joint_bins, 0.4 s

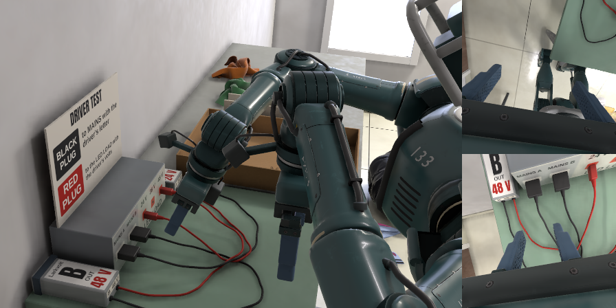R joints 98 8 -94 87 -105 82 -99, 515 41 143, 39 1 -92, 0 -100 -1, 44. L joints 120 63 -80 128 124 -109 72, 289 234 286, 0 0 -100, 0 -100 0, 110. Torso joints 350. Base. Camera 260 821 732, 18 -86 -48, -97 -22 5

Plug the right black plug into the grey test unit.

130 129 130 133 129 131 132 101 128 128 128 128 128 128 128 255 128 128 128 128
